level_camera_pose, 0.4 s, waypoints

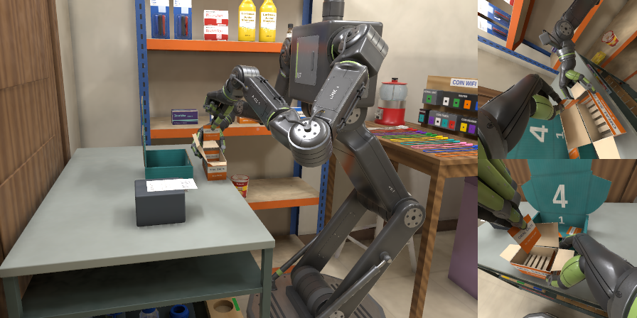R -87 309 1236, 17 74 -65, -97 1 -25, 54, tips 15 12 124, 23 82 125, 6 81 125, -10 43 56, -22 41 51. L -76 205 1183, -43 89 14, 23 26 -94, 0, tips 15 -39 124, 16 -54 126, 6 -44 65, -10 -40 57, -21 -40 53. Base. Camera 372, 0 26 97, 100 -2 0
R478577559517574435403501475054t500500500i500500500m500500500r500500500l500500500 L481551546457589514523526406000t500500500i500500500m500500500r500500500l500500500 B500500500

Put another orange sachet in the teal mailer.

R478577559517574435403501475039t501516498i500493499m500493499r500499500 L467546541465588532519540410000t501488496i502513496m500499498r499499499l500499499
